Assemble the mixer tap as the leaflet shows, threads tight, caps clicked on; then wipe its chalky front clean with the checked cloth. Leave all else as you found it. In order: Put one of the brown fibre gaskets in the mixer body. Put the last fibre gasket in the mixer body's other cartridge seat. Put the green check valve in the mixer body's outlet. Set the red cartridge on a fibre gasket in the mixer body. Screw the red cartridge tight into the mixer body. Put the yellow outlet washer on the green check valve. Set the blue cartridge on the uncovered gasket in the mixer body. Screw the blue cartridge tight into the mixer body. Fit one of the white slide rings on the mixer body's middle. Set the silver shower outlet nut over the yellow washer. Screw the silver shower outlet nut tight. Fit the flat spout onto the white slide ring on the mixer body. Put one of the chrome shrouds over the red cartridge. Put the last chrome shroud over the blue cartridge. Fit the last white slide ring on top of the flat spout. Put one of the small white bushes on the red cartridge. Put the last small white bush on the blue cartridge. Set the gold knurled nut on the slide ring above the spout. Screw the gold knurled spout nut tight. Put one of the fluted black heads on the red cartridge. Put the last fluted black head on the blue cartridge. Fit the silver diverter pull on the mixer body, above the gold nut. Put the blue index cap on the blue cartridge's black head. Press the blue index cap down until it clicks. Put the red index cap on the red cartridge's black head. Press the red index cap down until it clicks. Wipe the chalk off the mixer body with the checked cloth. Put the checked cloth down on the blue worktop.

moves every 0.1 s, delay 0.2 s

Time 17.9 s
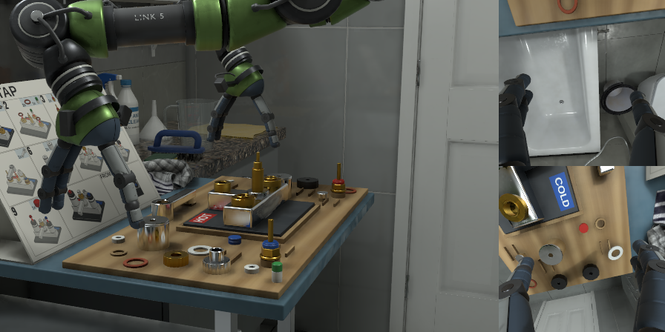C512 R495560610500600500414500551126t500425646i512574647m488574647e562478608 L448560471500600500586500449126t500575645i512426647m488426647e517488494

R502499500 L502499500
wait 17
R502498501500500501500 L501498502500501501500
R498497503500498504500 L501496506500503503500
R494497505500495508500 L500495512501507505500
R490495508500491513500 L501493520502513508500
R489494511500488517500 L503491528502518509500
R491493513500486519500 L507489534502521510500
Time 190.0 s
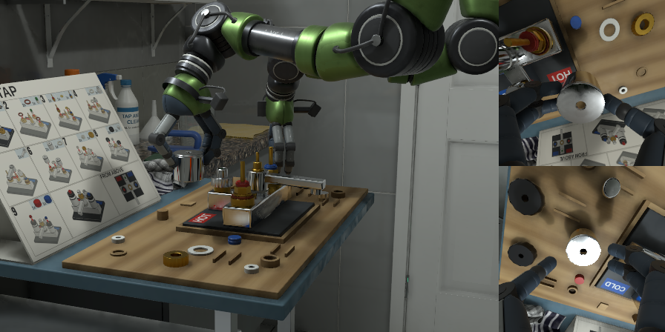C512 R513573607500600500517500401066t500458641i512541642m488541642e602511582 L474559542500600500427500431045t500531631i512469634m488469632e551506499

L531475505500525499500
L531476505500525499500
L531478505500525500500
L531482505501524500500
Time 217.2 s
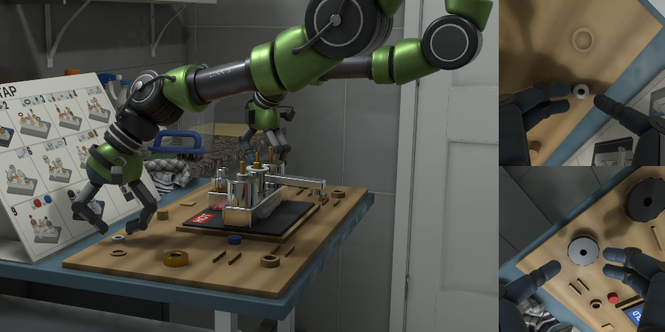C512 R505581636500600500564500423050t500466631i512533632m488533632e595509589 L444587530500600500401500486027t500523630i512478630m488479631e534499497

L501504500500501500500i500505500m500505500
L501501500500502500500t500495500m500505500
Lt500495500i500505500m500505500
Lt500495500i500505500m500505500
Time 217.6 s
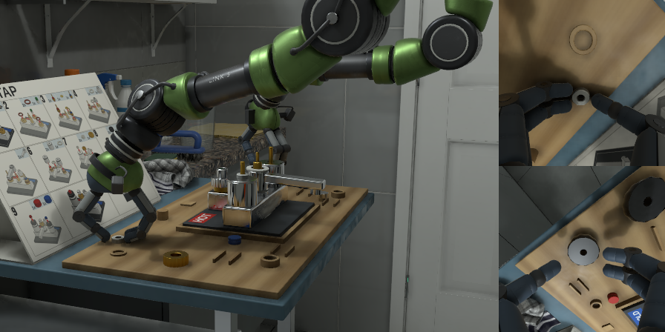C512 R505581636500600500564500423050t500466631i512533632m488533632e595509589 L444590530499600500401499486020t500519630i512482630m488482631e533499498

Lt500495500i500505500m500505500
Lt500500499i500499500m500502500
Lt500498498i500501499m500501499
L503500499t500495497i500503498m500503498
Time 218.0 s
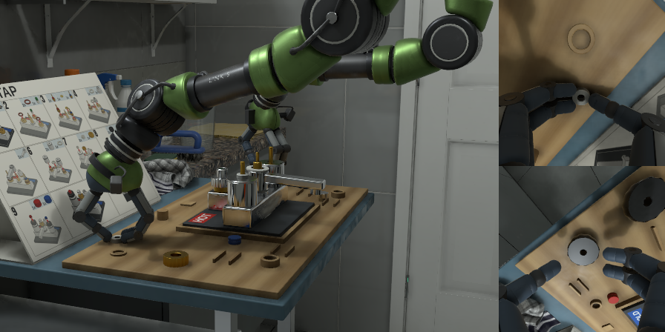C512 R505581636500600500564500423050t500466631i512533632m488533632e595509589 L444590530499600500401499487014t500516630i512485631m488486631e533498498

L503492499t500493497i500504498m500504497
L504482501
L511469508t500495498i500504498
L522462516
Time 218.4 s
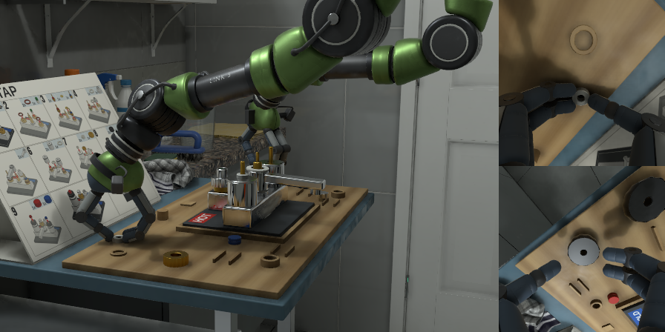C512 R505581636500600500564500423050t500466631i512533632m488533632e595509589 L444590530500600500401500487013t500515629i512485631m488486631e533499498

L535463526i500505498
L544466534500499500500
L550470538
L552472540
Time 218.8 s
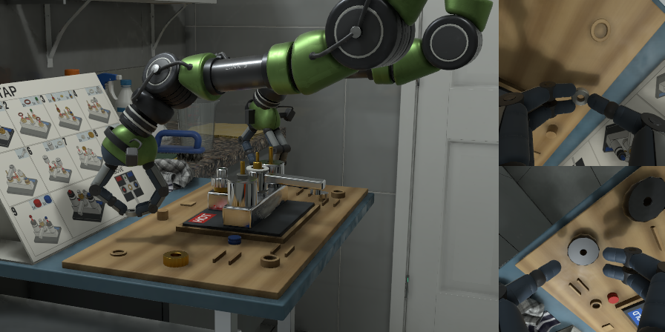C512 R505581636500600500564500423050t500466631i512533632m488533632e595509589 L451579535499600500401499487013t500515629i512485631m488486631e541503496

L553473541500499499500
L552473541
L552473541500499499500
L553473540
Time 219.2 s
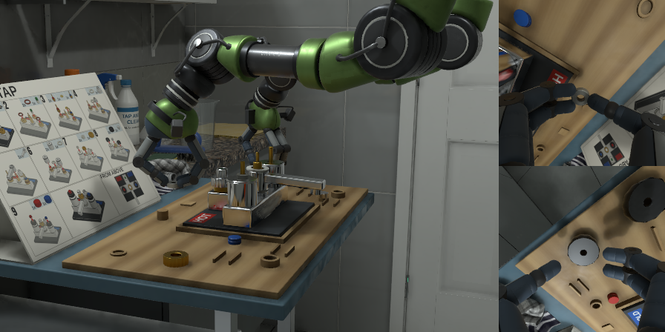C512 R505581636500600500564500423050t500466631i512533632m488533632e595509589 L467570548499600500401499486013t500515629i512485631m488486631e552506496

L553473540500499499500
L553474541
L553479542500499499500
L553484542
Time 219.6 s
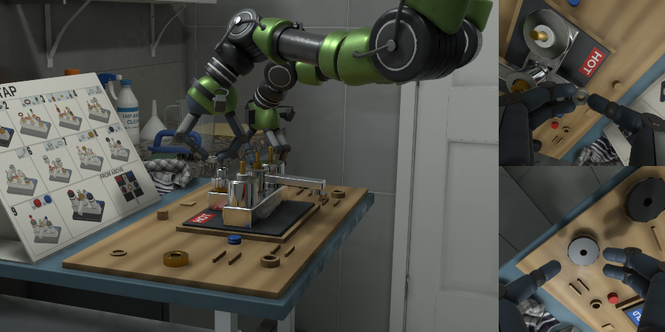C512 R505581636500600500564500423050t500466631i512533632m488533632e595509589 L484561562499600500401499485013t500515629i512485631m488486631e558507498

L550490539
L544493534
L534496525
L525497518
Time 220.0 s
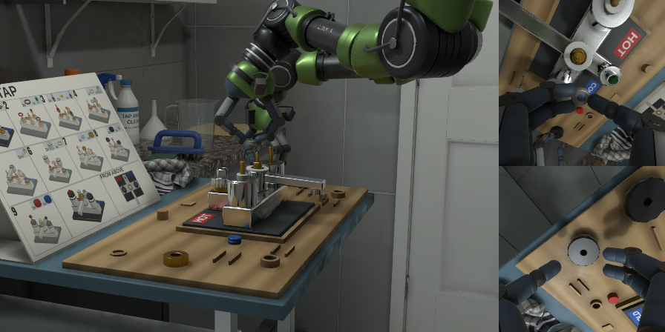C512 R505581636500600500564500423050t500466631i512533632m488533632e595509589 L500556575499600500401499484013t500515629i512485631m488486631e561507502

L515498510t500497499i500505497m500505497
hold
hold
hold
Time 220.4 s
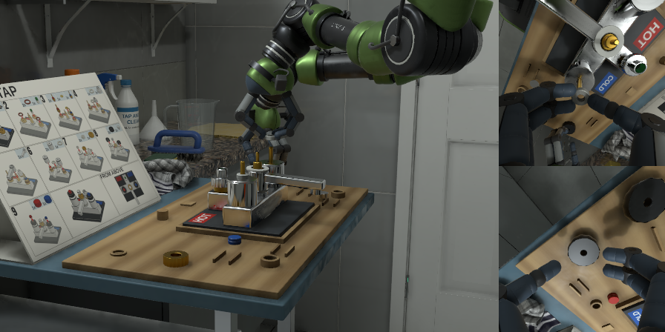C512 R505581636500600500564500423050t500466631i512533632m488533632e595509589 L508555581500600500401500484013t500515629i512485631m488486631e563506506

hold
L501504499500499500500
L500508499499499499500
L500510499
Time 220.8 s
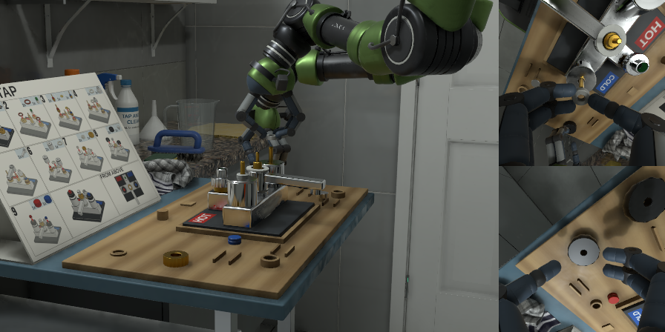C512 R505581636500600500564500423050t500466631i512533632m488533632e595509589 L508555581500600500401500484013t500516629i512485630m488486631e563506506

L500509499
L501508499
L501506498
L501504498
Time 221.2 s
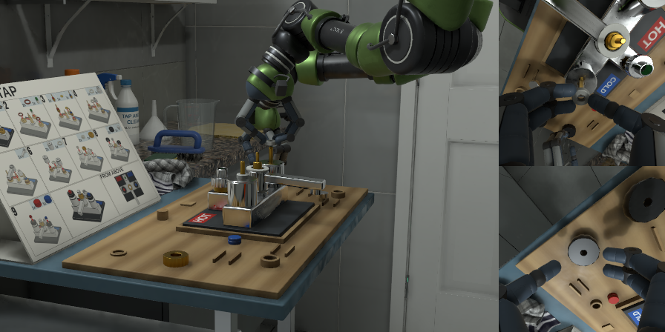C512 R505581636500600500564500423050t500466631i512533632m488533632e595509589 L508558582501600499401501484013t500516629i512485630m488486631e562506507

hold
hold
hold
hold
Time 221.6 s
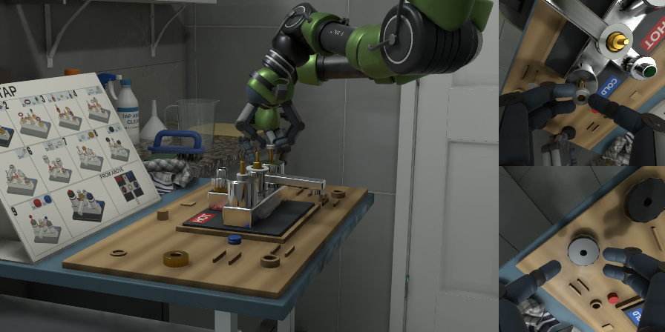C512 R505581636500600500564500423050t500466631i512533632m488533632e595509589 L508560581501600499401501484013t500516629i512485630m488486630e562506507

L501507499
L501515499
L501519499
L501518499t500497499i500503498m500504498
L501511499500501501500t500499499i500501499m500501499
